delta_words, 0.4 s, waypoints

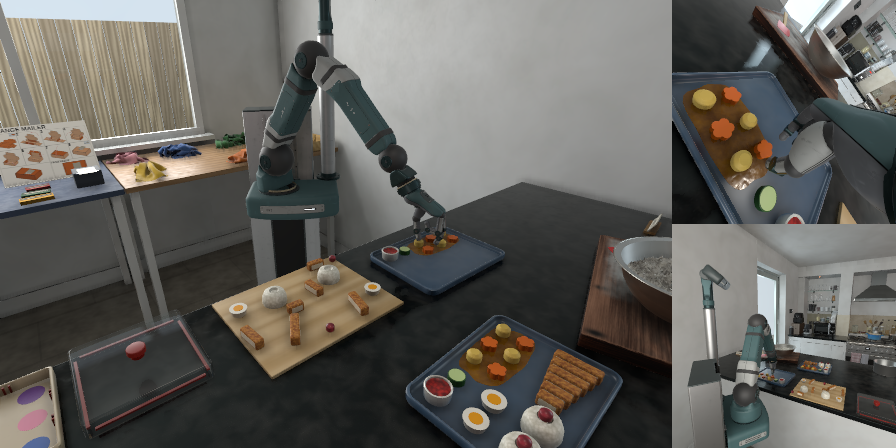R 246 468 925, -3 100 -4, 85 0 -53, 19, tips 15 23 125, 15 71 126, 6 43 73. Base. Camera 523, -1 42 91, 100 1 0

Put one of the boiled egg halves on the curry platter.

R left 121 up 23 near 67 cw 15 close 1t500500500i500500500m500500500 B500500500
